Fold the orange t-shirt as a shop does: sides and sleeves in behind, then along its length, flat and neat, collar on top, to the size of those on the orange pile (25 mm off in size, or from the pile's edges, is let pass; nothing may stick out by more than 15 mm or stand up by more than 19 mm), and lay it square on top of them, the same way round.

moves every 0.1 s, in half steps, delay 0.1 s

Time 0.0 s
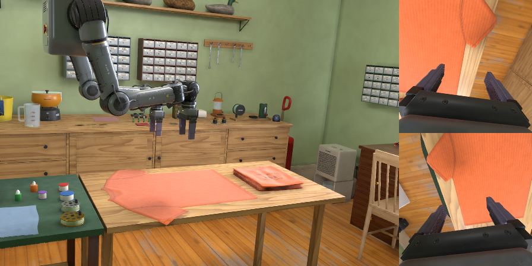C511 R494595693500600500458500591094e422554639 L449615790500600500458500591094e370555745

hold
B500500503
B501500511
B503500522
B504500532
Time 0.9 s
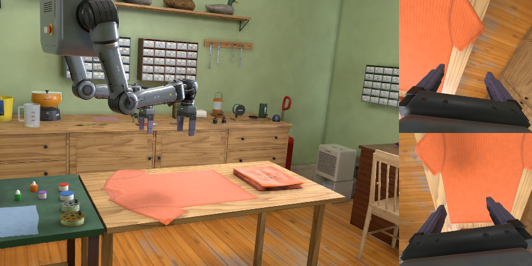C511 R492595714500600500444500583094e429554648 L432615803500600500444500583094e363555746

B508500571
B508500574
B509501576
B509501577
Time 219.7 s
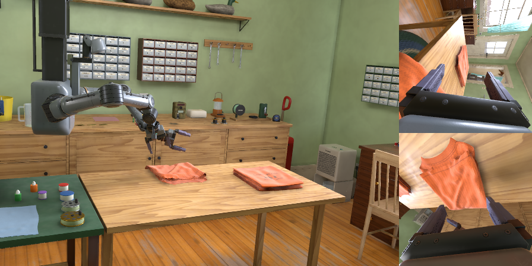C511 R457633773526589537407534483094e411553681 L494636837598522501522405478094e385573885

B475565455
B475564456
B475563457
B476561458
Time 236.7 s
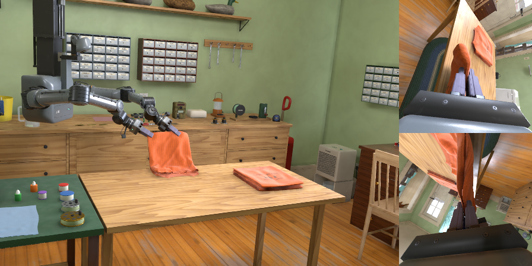C511 R442625823587549506465554576008e356564751 L481625841582556487532437430010e388579918

R504456509518500509500 L504458509516500507500
R504456509518500509500 L504458511516500507500
R504458509518500507500 L504458509516498507500
R504460509518500507500 L504458509516498507500
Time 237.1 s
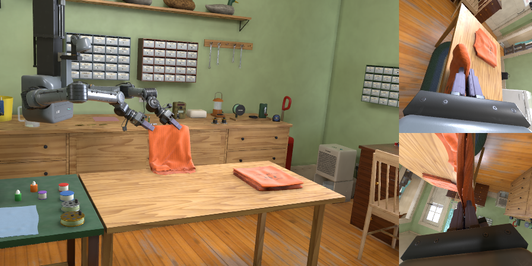C511 R443615825584553513462541583008e354561749 L482616843579561494535447423010e389572912

R504460511518500507500 L504460509515500505500
R504462511516500507500 L504464511513500506500
R504464509516500507500e496486499 L504464511513500506500
R506466509515500505500 L506466509513500506500
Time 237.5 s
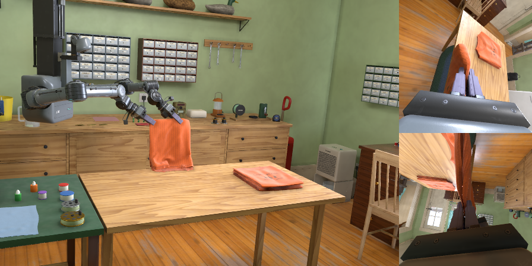C511 R444607827581556519460528587008e353559747 L483607845576565501538457418010e388566906

R503470507513500506500 L505468507511500506500
R502472510511500506500 L503472507511500504500
R503472507511500506500 L502474510511500504500
R503474507511500504500 L504476509511500504500
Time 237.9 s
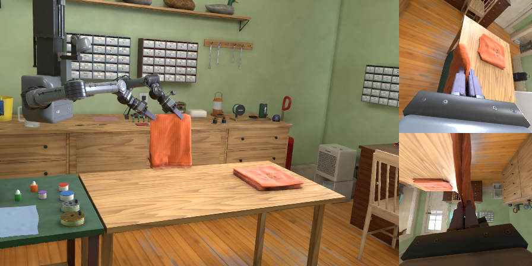C511 R444600829578557525459518589008e352557747 L484600847574567507539466415010e386561899

R503480506509500504500 L503478506509500504500
R501488504 L501488504
L500496502
R500500502502500500500
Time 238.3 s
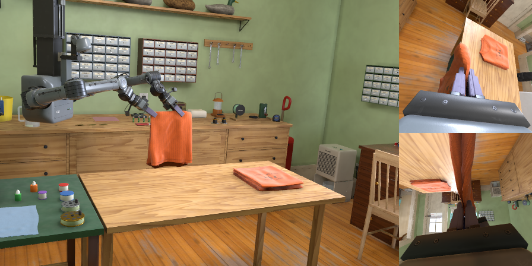C511 R445597830577558528458512590008e352556747 L484597848572569510540471413010e385558894

hold
hold
hold
hold
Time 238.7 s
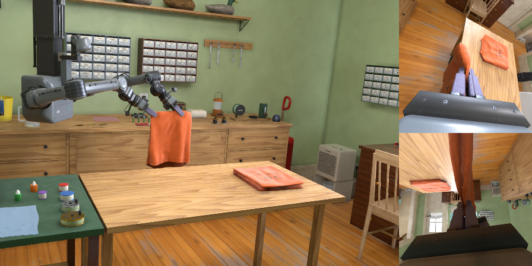C511 R445597830577557528458512590008e352557747 L484597848572569510540471413010e385558894

hold
hold
hold
hold
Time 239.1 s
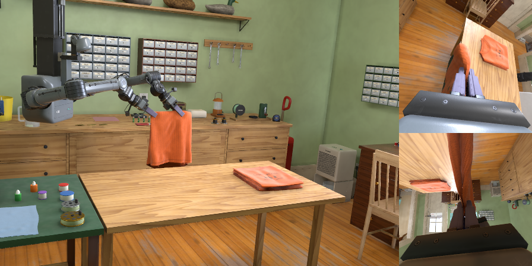C511 R445597830577557528458512590008e352557747 L484597848572569510540471413010e385558894

hold
hold
hold
hold
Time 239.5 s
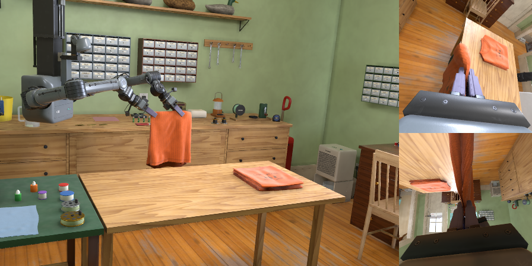C511 R445597830577557528458512590008e352557747 L484597848572569510540471413010e385558894

hold
hold
hold
hold
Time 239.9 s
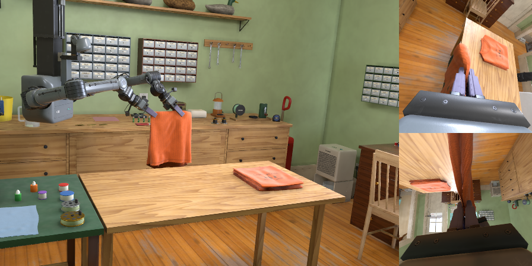C511 R445597830577557528458512590008e352557747 L484597848572569510540471413010e385558894

hold
hold
hold
hold
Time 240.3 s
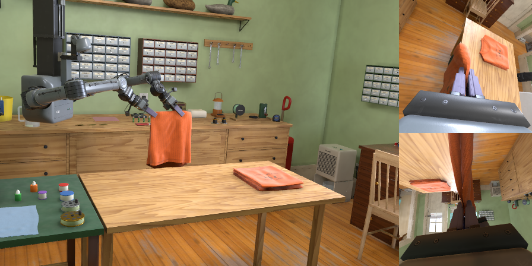C511 R445597830577557528458512590008e352557747 L484597848572569510540471413010e385558894

hold
R501502508 L500502510502500500500
R503504518502500502500 L501504518504498499500
R504506524 L502506524
R504508524504500501500e509498517 L502508524502500502500
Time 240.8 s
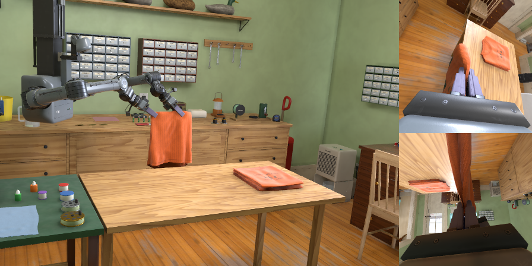C511 R445597833577558528458511590008e353557749 L484597851572568511541472413010e385558896

R505510526505500503500 L503510526505500503500
R503508526505498503500 L505510526505500503500
R504510530506498501500 L505510528504500501500
R506512529506500501500 L504510532504500501500
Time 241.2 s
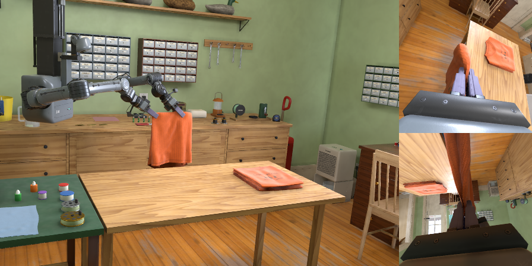C511 R446599838575558531457507590008e355557752 L485599856571569513541475412010e386558899

R504512532507500503500 L504512534505500503500
R504512534507500503500 L506514533505500503500
R506516533507500503500 L506516533507500503500
R506518533507500503500 L506516533507500503500
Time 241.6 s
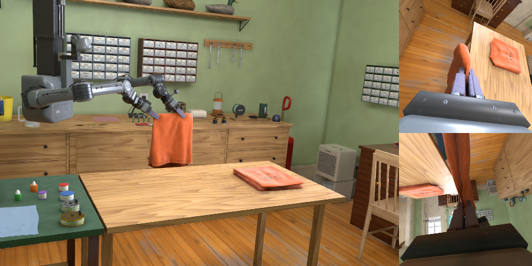C511 R448603846574558533457502590008e358560757 L486603864570570516541478412010e387560904

R506516531507500503500 L506516533506500501500
R506518533507500503500e511508524 L506518531504500501500
R508522531507500503500 L508522531505500503500
R508522529507500503500 L508524531507500503500
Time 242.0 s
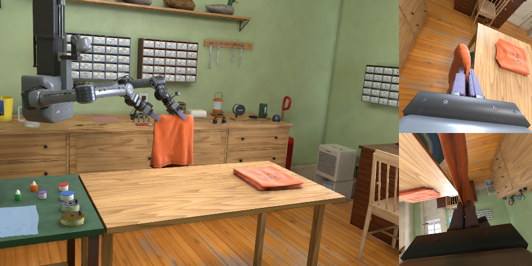C511 R449607853573558536457497590008e361563762 L488607871569570518542483411010e387561908

R509524529509500502500 L508524529507500503500
R509526529509500502500 L509526527507500503500
R509530527507500505500 L511528526507500503500e498506502
R509530525507500505500 L511530524507500503500
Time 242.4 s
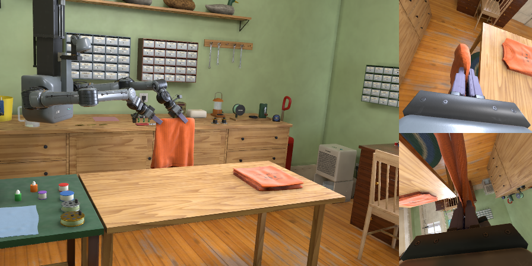C511 R451613859572558539458491590008e363567767 L490613877567571522542488410010e388564910

R510530522509500502500 L511530524507500503500
R510532521509500502500 L510532522505500503500
R510534519507500503500e505520515 L510532521505500503500
R510532519507500503500e507518517 L510532521506500501500
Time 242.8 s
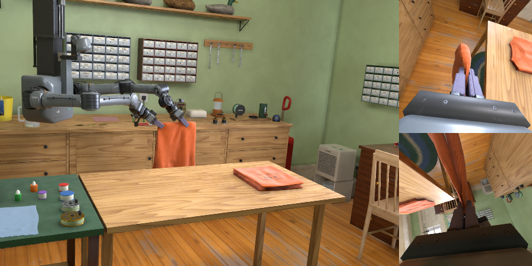C511 R453620864570558542458485590008e364573771 L492620883565572525542493410010e388566910

R510532519507500503500e503522516 L510532519506500501500
R511534516507500503500e505524515 L509534517507500503500
R511534516507500503500 L511534514505500503500
R511530514506500501500 L511530514504500501500
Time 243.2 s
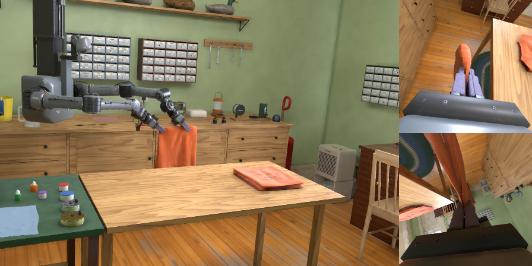C511 R455627868569557545458480589008e365578775 L494627886564572528542497409010e388570908

R508532513507500503500 L511532514506500501500
R508530513507500503500 L508530513507500503500
R508530513507500503500 L508530511
R508528511 L510526510504500501500
